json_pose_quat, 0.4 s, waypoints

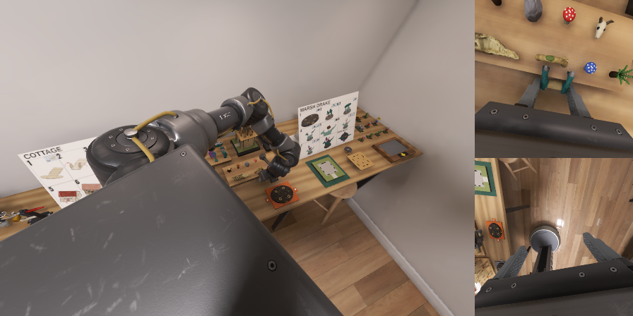R 513 -280 449, 0 0 -100, 0 -100 0, 110. L 488 295 16, 9 30 -95, 96 -29 0, 50. Base. Head 50 53. Camera 98 57 759, 39 47 -80, 77 -64 0
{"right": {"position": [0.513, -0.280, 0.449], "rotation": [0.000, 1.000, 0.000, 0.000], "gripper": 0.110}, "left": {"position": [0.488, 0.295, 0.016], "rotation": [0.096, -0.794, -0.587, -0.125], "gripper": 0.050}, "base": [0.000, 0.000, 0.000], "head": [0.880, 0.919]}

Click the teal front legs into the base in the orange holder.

{"right": {"position": [0.513, -0.279, 0.449]}, "left": {"position": [0.487, 0.295, 0.022], "gripper": 0.040}}
